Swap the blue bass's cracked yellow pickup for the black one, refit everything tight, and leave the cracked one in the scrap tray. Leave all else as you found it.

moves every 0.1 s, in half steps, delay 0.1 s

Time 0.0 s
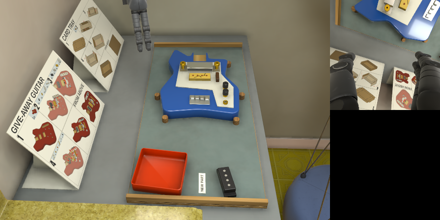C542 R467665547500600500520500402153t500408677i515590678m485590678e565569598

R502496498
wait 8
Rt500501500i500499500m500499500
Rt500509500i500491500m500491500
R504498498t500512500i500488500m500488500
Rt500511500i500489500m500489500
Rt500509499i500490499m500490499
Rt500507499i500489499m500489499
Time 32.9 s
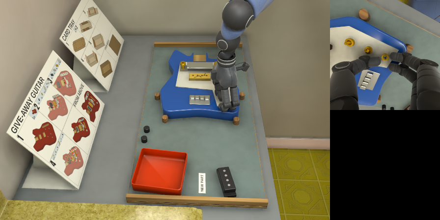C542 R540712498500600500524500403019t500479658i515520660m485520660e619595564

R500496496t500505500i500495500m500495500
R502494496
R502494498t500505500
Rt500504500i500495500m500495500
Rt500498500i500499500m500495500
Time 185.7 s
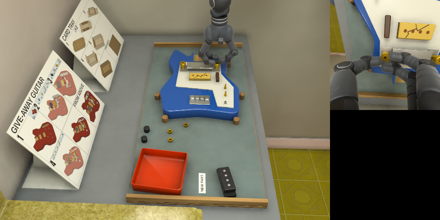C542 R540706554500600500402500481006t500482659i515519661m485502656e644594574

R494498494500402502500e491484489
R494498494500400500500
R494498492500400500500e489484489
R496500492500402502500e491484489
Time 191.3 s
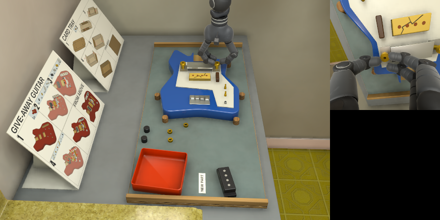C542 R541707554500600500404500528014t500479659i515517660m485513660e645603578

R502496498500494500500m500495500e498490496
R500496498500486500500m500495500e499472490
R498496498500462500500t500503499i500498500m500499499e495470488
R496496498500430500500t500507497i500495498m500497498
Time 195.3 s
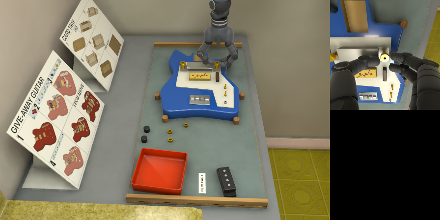C542 R540706551500600500595500469022t500477658i515521660m485521660e643590572

R496498500502598500500e494520506
R496496502500598500500
R496496502500598500500
R498498504500598498500e496522508
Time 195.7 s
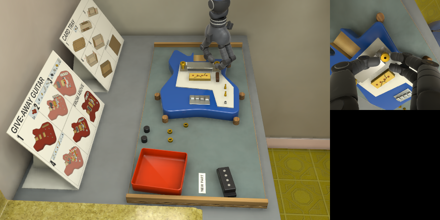C542 R539706552500600500540500408022t500477658i515521660m485521660e643595574

R500498504502598498500
R500496502502598500500e498516506
R502496502502598500500
R504496504500596500500e502516506
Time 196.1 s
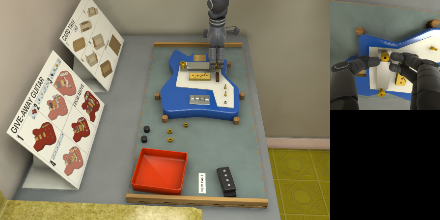C542 R539706553500600500468500405022t500477658i515521660m485521660e643598575

R504498504500598500500
R502496502502598500500
R504498500502596498500e500520508
R506496500500598500500
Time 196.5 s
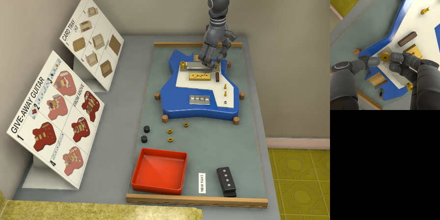C542 R539706554500600500413500451022t500477658i515521660m485521660e643601577

R508496500500598500500e506516506
R508498500500596500500e504512504
R506496498502590500500t500503500i500497500m500497500e502512504
R504496496502564500500t500505500i500495500m500496500
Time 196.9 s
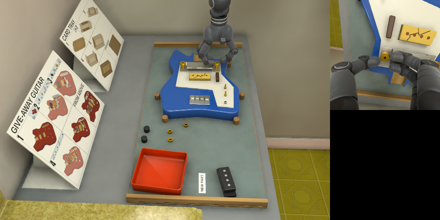C542 R541706554500600500402500518019t500479658i515520660m485520660e645603578

R502496496500536500500m500495500e500500500
R502496498500514500500t500501500i500495500m500495500
Rt500498500i500501500m500496500
R500498498500500500500i500501500m500495501
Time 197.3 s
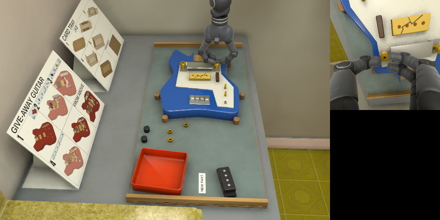C542 R541706554500600500404500528014t500480659i515517660m485515660e645603578

Rt500499500m500495501
R502498496m500495500
R502496496500490500500m500494500e496484494
R500496498500478500500t500504499i500498499m500499499e495468488
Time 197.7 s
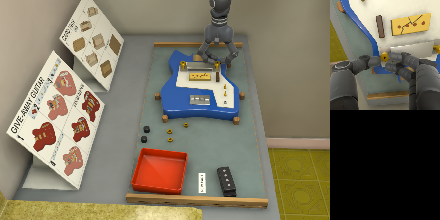C542 R541706554500600500403500525013t500479659i515518660m485509660e645601577

R498496496500450500500t500505498i500496498m500499498
R498498496500420500500t500505498e492484492
R496498498500404500500i500496499m500499499
R494496496500402500500i500495499e492486492
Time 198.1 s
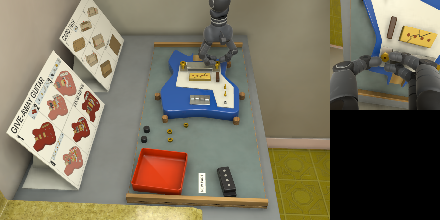C542 R540706554500600500407500465010t500481658i515518660m485508659e644596575

R494498496498404502500t500504498m500499500
R496498494498408502500t500505498i500494498m500498500e496488494
R498498494500412500500e492496496
R498498492502410500500t500507497i500493497m500498499
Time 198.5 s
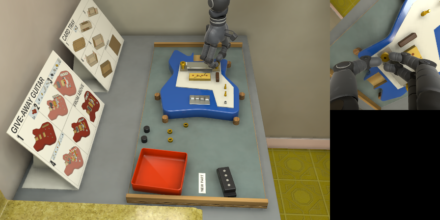C542 R539706553500600500444500417009t500481659i515518661m485506659e643593573

R498498492500406500500
R500498492500402500500e494488494
R501498490500402502500e496484492
R503498490500404502500e498486494
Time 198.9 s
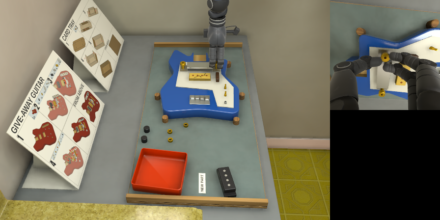C542 R539706552500600500522500402008t500481659i515518661m485506658e642590572

R505498490498402500500e498488494
R506498492500404500500e496486492
R506498492500404500500e498486492
R508498492500402500500i500491496m500499500e500484492
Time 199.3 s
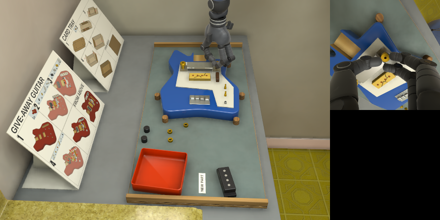C542 R539706551500600500575500434008t500481659i515518661m485505658e642586570

R508498494498402500500e500484492
R508498496498402500500e500484492
R510498497500402502500e502486494
R510498499500402502500e502484492
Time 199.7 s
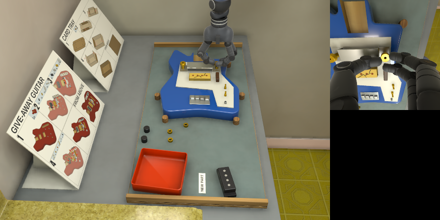C542 R541706551500600500599500512008t500481659i515518661m485505658e642581567

R510498501500402500500e499482490
R508500500500402500500e497482490
R508500502500406500500e497484490
R508498504498406500500e498492494
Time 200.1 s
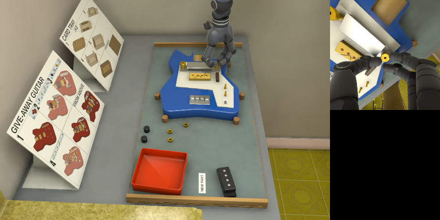C542 R542706551500600500566500575008t500481659i515518661m485505658e642576565

R506500504498422500500t500503498i500496498e500508504
R504500502500448500500t500501500i500501500e503524516
Rt500499500i500502500m500502500e505538524
R502500498500508500500t500497500i500503500m500503500
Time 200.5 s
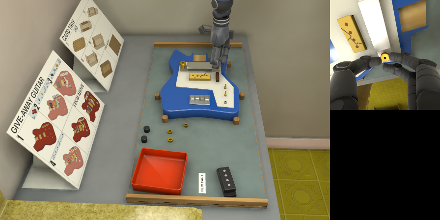C542 R542706552500600500539500592010t500480659i515519661m485505658e644579567

R502498496500540500500t500496500i500505500m500505500
R498498494502570500500t500494500i500505500m500511501
R496498492502588498500t500496500i500501500m500513502
R496496494500596498500t500500499
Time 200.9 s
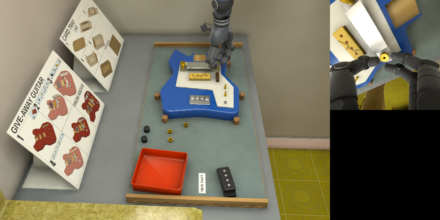C542 R542706551500600500581500559023t500475659i515523661m485517659e644584569

R496496494500598500500t500502500
R494496494502598500500m500503501e495524510
R496498496502598500500
R494498496502598500500t500501500e494518506
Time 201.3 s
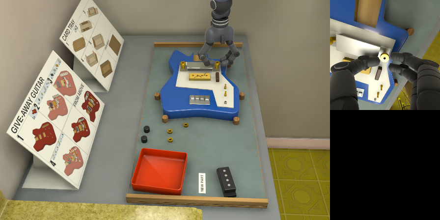C542 R541706551500600500599500489022t500477659i515522660m485521660e643589572

R494496500500600500500
R494496500500598498500
R496498502500598498500e494520508
R496498502502598500500
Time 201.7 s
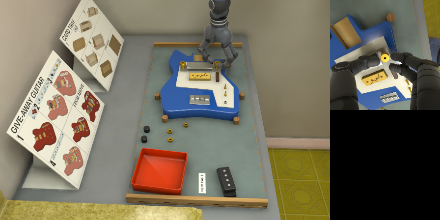C542 R539706551500600500566500424022t500477659i515522660m485521660e642592573

R498496500502598500500
R500496502500598500500e498520506
R500498504500598500500
R500498504502600500500
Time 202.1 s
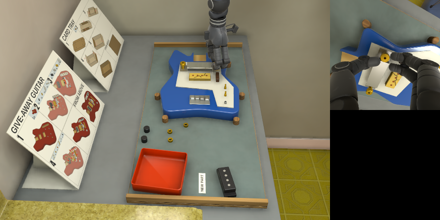C542 R539706552500600500497500400022t500477659i515522660m485521660e643596575

R500498504502598498500e498516506
R502496504500596498500
R504496502500598500500
R506498502502598500500e504518508
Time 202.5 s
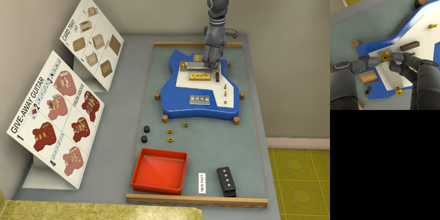C542 R539706554500600500437500422022t500477659i515522660m485521660e643600576

R506496500502598500500
R506496500500598500500e504516506
R508498500500598500500
R506496498500594500500
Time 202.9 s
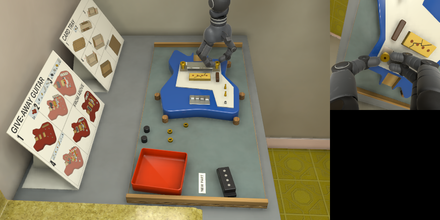C542 R541706554500600500400500494022t500477659i515522660m485521660e645603578

R506496496500582498500t500505500i500494500m500495500e500510504
R504496496500552498500e498494498
R502496496502526500500m500495500
Rt500499500i500499499m500495500
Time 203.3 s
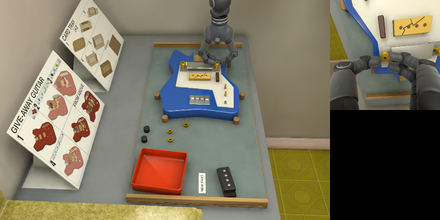C542 R541706554500600500404500528015t500480659i515518661m485516660e645603578

Rm500495500
Rm500495500
Rm500495500
R502496498500496500500m500495500e496492496
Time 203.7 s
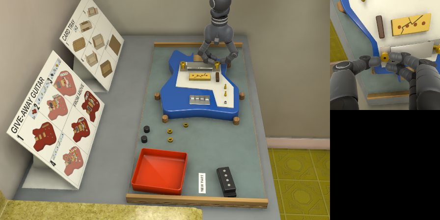C542 R541706554500600500404500528012t500479659i515518660m485510660e645603578

R500496498500488500500t500502499m500500499e498478492
R500496498500468500500t500504498i500497498m500499498e497474490
R498496498500436500500t500506497i500495498m500498498e495478490
R496496498500412500500t500507497
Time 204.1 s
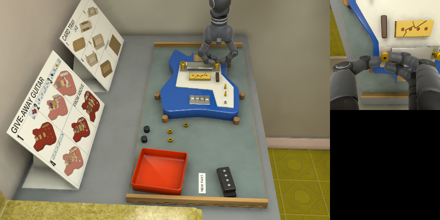C542 R541706554500600500400500502010t500481658i515518660m485509659e644597575

R494496496498404502500i500494498m500497499e492488494
R494496496498404502500i500493497
R496498494500404500500t500506497e490486491
R496498494500408500500t500506497i500492497m500499500
